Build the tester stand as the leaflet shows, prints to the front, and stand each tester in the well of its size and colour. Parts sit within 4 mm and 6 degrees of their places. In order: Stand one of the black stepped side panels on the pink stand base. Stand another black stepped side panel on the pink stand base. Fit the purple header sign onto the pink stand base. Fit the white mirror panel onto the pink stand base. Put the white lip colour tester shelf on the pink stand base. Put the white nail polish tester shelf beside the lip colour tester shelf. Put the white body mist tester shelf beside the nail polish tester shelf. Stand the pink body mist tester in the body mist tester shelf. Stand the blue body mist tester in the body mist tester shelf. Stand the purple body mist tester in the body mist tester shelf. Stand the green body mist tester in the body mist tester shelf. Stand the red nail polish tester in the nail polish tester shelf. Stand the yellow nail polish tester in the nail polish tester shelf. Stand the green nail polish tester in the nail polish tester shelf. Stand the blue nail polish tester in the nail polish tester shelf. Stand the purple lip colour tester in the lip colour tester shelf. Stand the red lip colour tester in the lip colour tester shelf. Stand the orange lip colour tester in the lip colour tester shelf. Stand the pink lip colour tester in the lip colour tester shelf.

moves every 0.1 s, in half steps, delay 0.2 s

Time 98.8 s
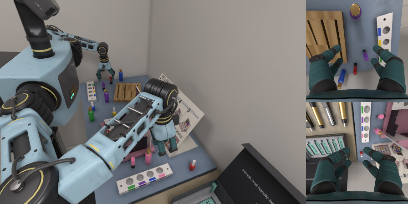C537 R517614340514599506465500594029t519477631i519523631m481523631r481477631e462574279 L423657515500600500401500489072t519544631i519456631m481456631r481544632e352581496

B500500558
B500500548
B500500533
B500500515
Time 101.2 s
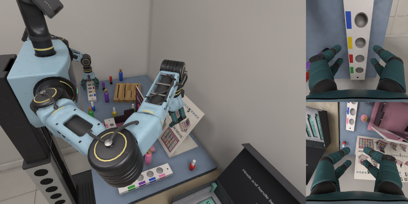C537 R526614371512599509444500583029t519477631i519523631m481523631r481477631e487574298 L393682518500600500406500466072t519544631i519456631m481456631r481544632e334585493

L498520499
L498510499t500495500i500505500
Lt500495500i500505500m500505500r500496500
Lt500495500i500505500m500505500r500496500
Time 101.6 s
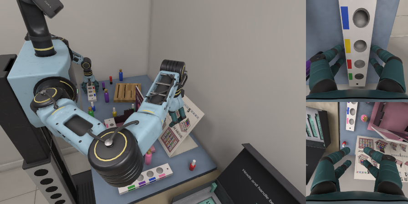C537 R526614371512599509444500583029t519477631i519523631m481523631r481477631e487574298 L392688519500600500406500466064t519540631i519460631m481459631r481541632e336585496

Lt500495500i500505500m500505500r500496500
Lt500495500i500505500m500505500r500496500
Lt500499500i500505500m500505500r500496500
Li500501500m500505500r500495500
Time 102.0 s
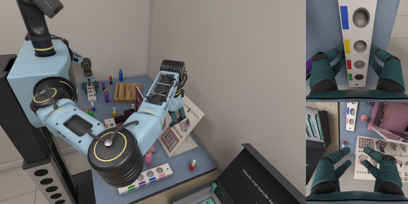C537 R526614371512599509444500583029t519477631i519523631m481523631r481477631e487574298 L392688519500600500406500466054t519535631i519465631m481465631r481537632e337586496

Lt500501500m500500499
Lt500494499i500508499m500507499r500493499
Lt500485497i500522495m500521495r500479495
Lt500476494i500534490m500534490r500467490
Lt500476494i500536488m500536488r500465489
L499494498t500477494r500466489
L499476498
L503450497500504500500
L519420495500520500500
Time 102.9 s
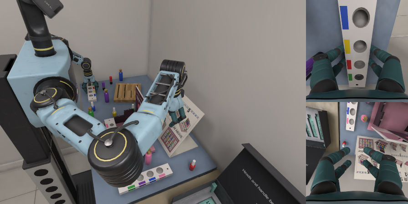C537 R526614371512599509444500583029t519477631i519523631m481523631r481477631e487574298 L392688519500600500406500466049t519533631i519467631m481468631r481534631e336585495

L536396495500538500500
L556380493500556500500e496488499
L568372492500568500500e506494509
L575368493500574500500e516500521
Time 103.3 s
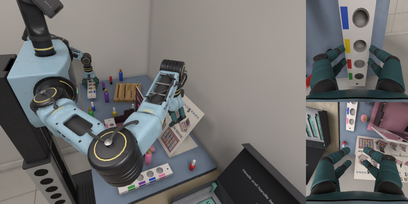C537 R525614371512599508444500583029t519477631i519523631m481523631r481477631e487574298 L395677518500600500403500475049t519533630i519467631m481468631r481534631e334583493

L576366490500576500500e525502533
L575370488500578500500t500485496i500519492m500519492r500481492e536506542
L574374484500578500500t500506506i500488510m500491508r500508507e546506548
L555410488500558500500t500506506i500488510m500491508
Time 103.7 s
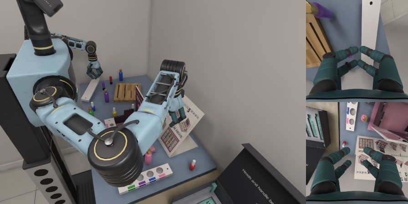C537 R526614371512599509444500583029t519477631i519523631m481523631r481477631e487574298 L407655517500600500401500515000t519512625i519498622m481495623r481507624e336582495

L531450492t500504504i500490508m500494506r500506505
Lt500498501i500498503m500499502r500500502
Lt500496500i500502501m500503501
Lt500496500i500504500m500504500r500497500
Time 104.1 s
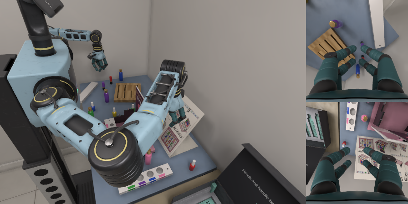C537 R526614371512599509444500583029t519477631i519523631m481523631r481477631e487574298 L417639516500600500413500549010t519516631i519489630m481489631r481513630e342582501

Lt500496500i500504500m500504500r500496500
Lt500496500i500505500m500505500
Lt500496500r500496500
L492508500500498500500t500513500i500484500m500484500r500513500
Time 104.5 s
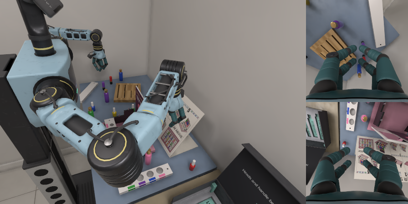C537 R525614371512599509444500583029t519477631i519523631m481523631r481477631e487574298 L417638516500600500413500549003t519511631i519492631m481492631r481510630e342582501

L478522502500494500500t500523500i500475500m500471500r500526500
L456544507500488500500t500531500i500466500m500463499r500534500
L437566513500482500500t500525500i500472500m500473500
L420584517500476500500
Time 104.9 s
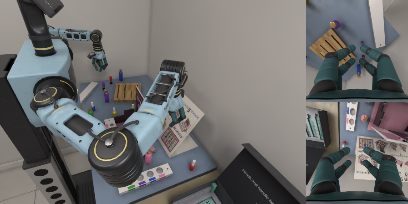C537 R526614371512599509444500583029t519477631i519523631m481523631r481477631e487574298 L416641516500600500412500548029t519524631i519479632m481477632r481523631e340582499

L412594519500474500500e458496451
L408598520500472500500r500503500e465496455
L408600520502472499500e473500462
L416596518502474499500e480500472
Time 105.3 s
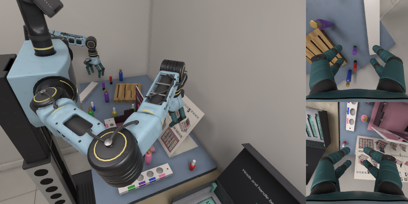C537 R525614371512599509444500583029t519477631i519523631m481523631r481477631e487574298 L405653519500600499407500537070t519544631i519458632m481457632r481543631e335581493

L429586513502480501500e490506484
L449572510502486501500
L468556504
L484538502500496500500
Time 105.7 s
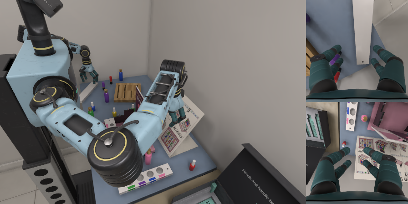C537 R525614371512599509444500583029t519477631i519523631m481523631r481477631e487574298 L390671522500600500402500522072t519544631i519456632m481457632r481544631e331582488

L494520500
hold
hold
hold
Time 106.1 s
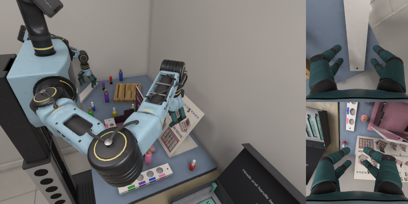C537 R526614371512599509444500583029t519477631i519523631m481523631r481477631e487574298 L387677523500600500402500519072t519544631i519456632m481457632r481544631e331582489

L499514498502498499500
L499528498
L499542498
L499546498e513514517
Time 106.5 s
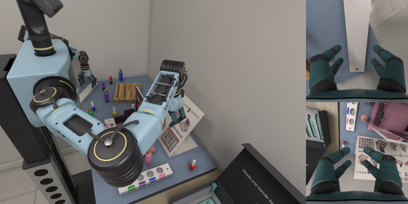C537 R526614371512599509444500583029t519477631i519523631m481523631r481477631e487574298 L387679523500600500402500519072t519544631i519456632m481457632r481544631e332582490

L497542497
L497534497t500494500i500505500m500505500r500494500
L498522499t500488500i500511500m500511500r500488500
L498510499r500488500
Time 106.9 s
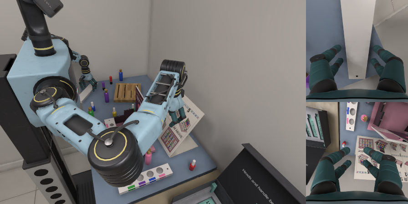C537 R526614371512599509444500583029t519477631i519523631m481523631r481477631e487574298 L387686523500600500402500518072t519544631i519456632m481457632r481544631e334584493

Lt500494500i500506500m500506500r500494500
Lt500494499i500509499m500509499r500490499
Lt500486497i500522495m500522495r500478495
Lt500477494i500534489m500535489r500466489
hold
Lt500480495i500531490m500531490r500469490
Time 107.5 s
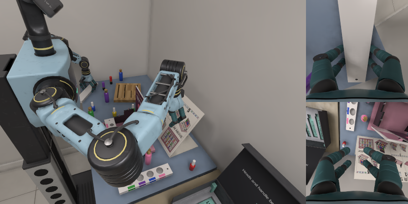C537 R526614371512599509444500583029t519477631i519523631m481523631r481477631e487574298 L387688523500600500402500518050t519533631i519466631m481466631r481533631e335585494

Lt500482495i500529491m500529491r500471491
L499494498t500483496i500527492m500528492r500473492
L499476498t500484497i500526493m500526493r500474493
L499452496
L501430496i500525493r500475493e475482469
L505418495e474486465
L516408490499502498500m500525493e477488469
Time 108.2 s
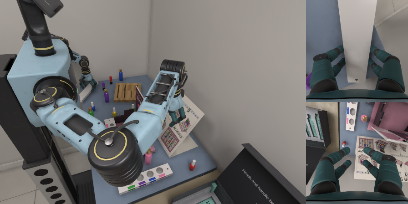C537 R526614371512599508444500583029t519477631i519523631m481523631r481477631e487574298 L387685523500600500402500518050t519533631i519467631m481467631r481533631e334584493

Re501496502 L529404486499502496500e483488476
Re501498502 L550402476498504494500e493492488
Re501500502 L566402470498504492500e500498500
L579400462498506492500e506506513
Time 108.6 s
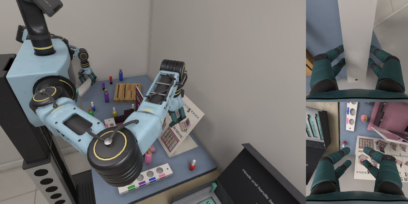C537 R525614371512599508444500583029t519477631i519523631m481523631r481477631e487574298 L390671522501600501402501519050t519533631i519467631m481467631r481533631e330581487

L585400461497506490500
L587400460497506490500
L587402460495508489500
L587402460495508489500
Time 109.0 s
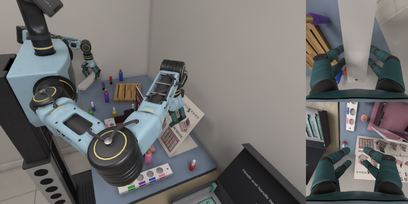C537 R526614371512599508444500583029t519477631i519523631m481523631r481477631e487574298 L402654516505600500403505522050t519533631i519467631m481467631r481533631e330581487

L586402458495508489500e546514556
L588402456496508486500e553514558
L589406454495510483500
L590410449492514477500
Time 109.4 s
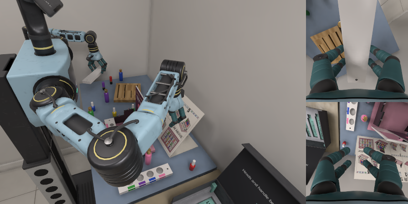C537 R526614371512599508444500583029t519477631i519523631m481523631r481477631e487574298 L417638510511599498404511525050t518533631i519467631m481467631r481533631e336582495

L592416442488518472500
L593422438485524467500
R496496499502500501500t500494500i500506500m500506500r500494500 L594428432483528461500
R492484510513500509500t500483500i500518500m500518500r500482500 L594434427478530456500
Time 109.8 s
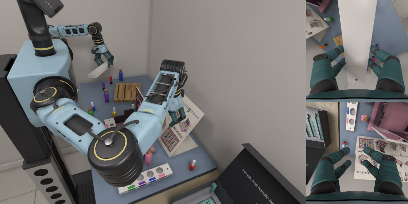C537 R526614371512599509444500583029t519477631i519523631m481523631r481477631e487574298 L434621501524597492409525533050t518533631i519467631m481467631r481533631e347583506

R486470524526500520500t500479500i500522500m500522500r500478500 L593440423475534451500
R479460539539500531500 L593446421470536448500
R476452548547500537500 L594452419465538447500
R473450555552500540500 L594454419461538448500
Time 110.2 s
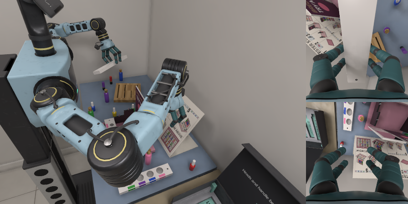C537 R525612373508599514444492583055t519463631i519535632m481535632r481465632e486574298 L449612490541589478422546542050t518533631i519467631m481467631r481533631e352583509

R472452559556500541500 L596454418460538451500
R469458562558500540500 L596456418457536454500
R468462565558502538500 L599458420455536456500
R466466565558502538500 L601462419454534459500
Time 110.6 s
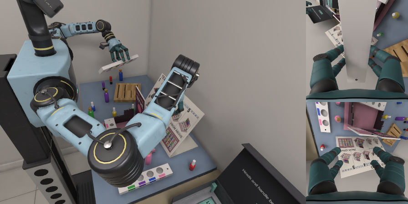C537 R519603384484588545451454574073t519455631i519545631m481545631r481455631e487576298 L467603474556564448453576544050t518533631i519467631m481467631r481533631e363581515

R466470567558504538500 L601466421455532462500e620494522
R465476569558504538500 L600474426458528468500
R463480572559504536500e499520496 L597480431462524475500e630522507
R461486572559506534500e500532500 L595488431467522478500e633548494
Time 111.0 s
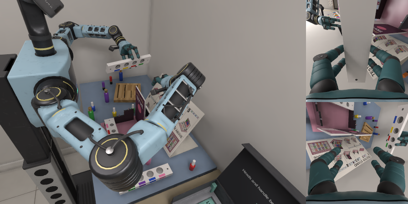C537 R513597396468564570466423554073t519455631i519545631m481545631r481455631e486580297 L484596460553535423480594529050t518533631i519467631m481467631r481533631e382580519

R461490572556506533500e503544505 L594490434468520482500e630570482
R461496572554506531500e507562512 L593494436471516485500e624580469
R463498572553508529500e507572519 L588498441474514488500e613584458
R466500561546508525500e506572521 L572500452479510491500e591574455
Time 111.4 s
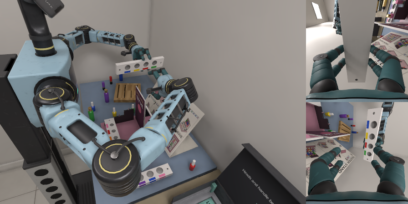C537 R508594407461535585482407530073t519455631i519545631m481545631r481455631e487583298 L498594450545516412493599515050t518533631i519467631m481467631r481533631e399586519

R473500547537506521500e503566520 L552500463484506494500e568558459
R481500528522504513500e502544516 L529500478
Re501526510
L501498496
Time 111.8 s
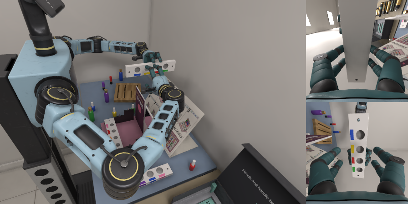C537 R503593419461504592498400503073t519455631i519545631m481545631r481455631e487596301 L512594442539502408500600502050t518533631i519467631m481467631r481533631e416599511

hold
hold
hold
hold
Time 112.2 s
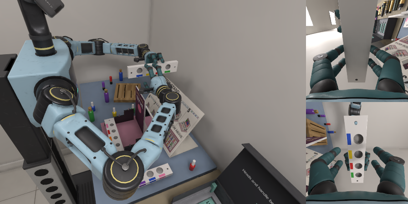C537 R502593420461500592500400500073t519455631i519545631m481545631r481455631e487597301 L512593441539501408500600501050t518533631i519467631m481467631r481533631e417600511

L498498499
R494498500
hold
hold
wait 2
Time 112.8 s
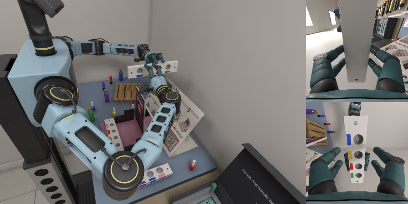C537 R502593420461500592500400500073t519455631i519545631m481545631r481455631e487597301 L513594441539501408500600501050t518533631i519467631m481467631r481533631e417600511

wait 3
R492500517502500499500
R488502532e512528528
R484504541502498499500e516532537
R483502544e514534538
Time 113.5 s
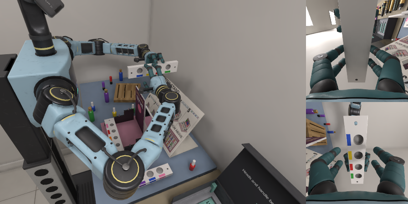C537 R501593421461500592500400500073t519455631i519545631m481545631r481455631e487598302 L513594441539501408500600501050t518533631i519467631m481467631r481533631e417600511

R482500540502500499500e512530536
R482498534
R487498522
hold
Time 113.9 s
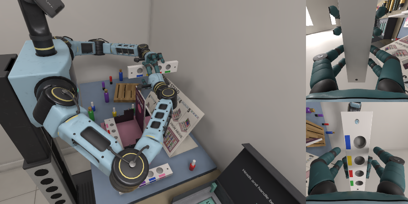C537 R499594429461499592500400499073t519455631i519545631m481545631r481455631e490604309 L513594441539501408500600501050t518533631i519467631m481467631r481533631e417600511

hold
Rt500506500i500495500m500495500r500505500
Rt500512500i500489500m500489500r500511500
Rt500512500i500489500m500489500r500511500
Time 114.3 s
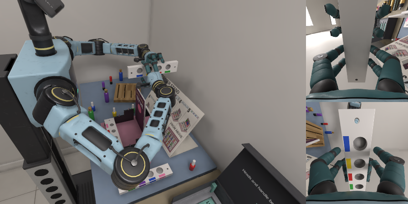C537 R498594431461499592500400499073t519455631i519545631m481545631r481455631e490604310 L513594441539501408500600501050t518533631i519467631m481467631r481533631e417600511

Rt500506500i500489500m500489500r500511500
Rt500505500i500495500m500495500r500505500
Rt500499500i500500499m500500499r500505500
Rt500509499i500487498m500487498r500513498
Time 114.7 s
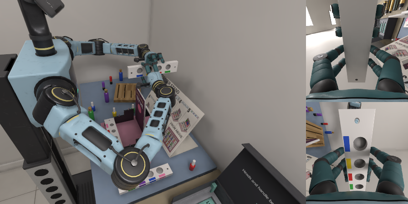C537 R498594431461499592500400499053t519466631i519535632m481535632r481465631e490604310 L513594441539501408500600501050t518533631i519467631m481467631r481533631e417600511

Rt500518496i500473493m500473493r500526493
Rt500525493i500463488m500463488r500535488
Rt500523494i500465489m500465489r500533489
Rt500520494i500468490m500468490r500531490
Rt500519495i500470491m500470491r500528491
Rt500518496i500472492m500472492r500527492
Rt500517496m500473492r500526492
Ri500473493m500473493r500525493
Rt500516496m500474493
Ri500474493
Lt500492499i500513498m500513498r500487498
Lt500499500i500499500m500501500r500501500
Lt500502500i500498500m500498500r500502500
Lt500504500i500496500m500496500r500504500
Lt500510500i500490500m500490500r500510500
Lt500512500i500489500m500489500r500512500
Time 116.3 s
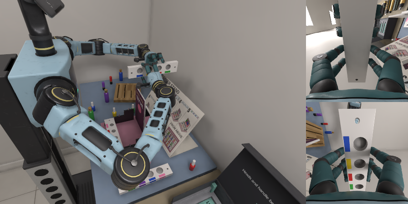C537 R498594431461499592500400499050t519468630i519534631m481534631r481468631e490604310 L513594441539501408500600501054t518535631i519465631m481465631r481535631e417600511

Lt500508500i500492500m500492500r500508500
Rt500517497i500473493m500473493r500526493 Lt500503500
Lt500499500
hold
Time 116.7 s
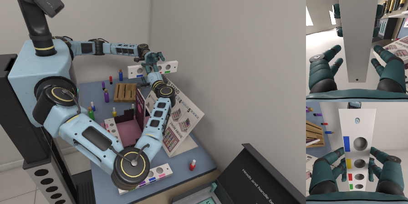C537 R498594431461499592500400499050t519468631i519534631m481534631r481467631e490604310 L513593441539501408500600501074t518546631i519455631m481455631r481545631e417600511

L492500510
L484498527e486510504
L476498548502500499500e477516506
L468498560504502501500e470520506
L462504566518502506500e468504511
L455508566536504511500e468474519
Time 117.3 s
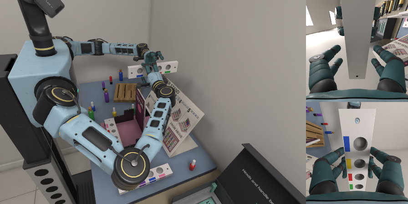C537 R498594431461499592500400499050t519468631i519534631m481534631r481467631e490604310 L510593446539501408500600501074t518545631i519455631m481455631r481545631e413602512

R496500499493502496500t500521494i500467489m500467489r500532489 L451510563552504515500e469454523
R491500498477506490500t500522494i500465488m500465488r500534488e507474496 L449512559561504519500e475438523
R487500499460510484500t500523494 L448514555567502519500
R483498498447514479500 L450518553569502519500
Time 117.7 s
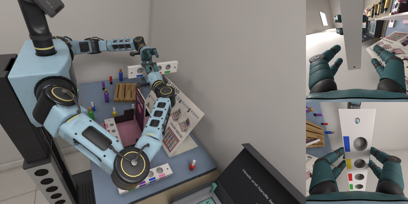C537 R498594431461502592499400501049t519468630i519534631m481533631r481468631e491603309 L503595457537522410494597521074t518545631i519455631m481455631r481546631e407596515

R483498498439518479500 L449520551571502518500
R483498498434520478500 L451524550572500520500
R481500499435522480500 L453526548572500520500
R479502497433526483500 L454528545571498518500
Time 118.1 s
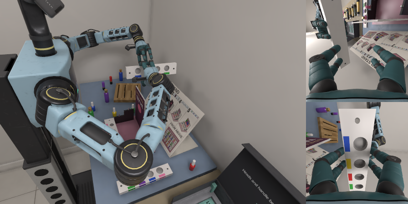C537 R496595431468529590491404527049t519468630i519534631m481533631r481468631e493593308 L496599465532554422486584553074t518545631i519455631m481455631r481546631e404589517

R476504494436530486500 L454530543571498518500
R471504491437536488500e515410556 L454534543573498516500
R463504487442542493500e510414560 L456536543573498516500
R458504482445548496500e503412565 L457538540571496516500
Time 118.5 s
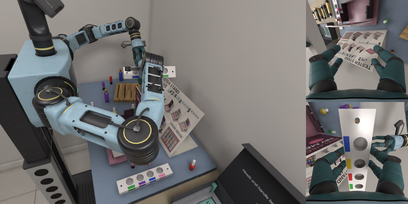C537 R493597431484563576488423562049t519468630i519534631m481533631r481468631e497577314 L488605473526583451478555581074t518545631i519455631m481455631r481546631e403583518

R455506479450552499500 L462536535564496514500
R450508476455556504500 L470530527553496511500
R447510473460560506500 L480520518537498507500
R444510469465562509500 L488510509522498505500
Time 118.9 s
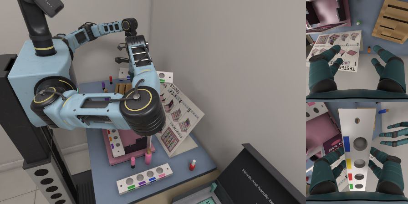C537 R487599428503585553506447585049t519468630i519534631m481533631r481468631e498563324 L481612481518598487473517595074t518545631i519455631m481455631r481546631e404580518

R444512469470564512500
R442512468473564514500
R442518468474566517500e486464547
R444524467476566519500e487470543 Le502492499
